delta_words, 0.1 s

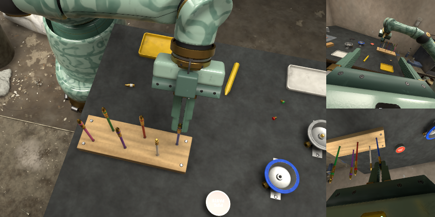R 33 489 184, -10 81 -58, 98 -1 -18, 7. L 152 387 624, -18 10 -98, -98 -6 18, 110. Camera 627, 0 92 40, 100 0 0

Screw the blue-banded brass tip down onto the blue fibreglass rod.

R away 1 cw 6 close 2 L left 1 tipaway 0
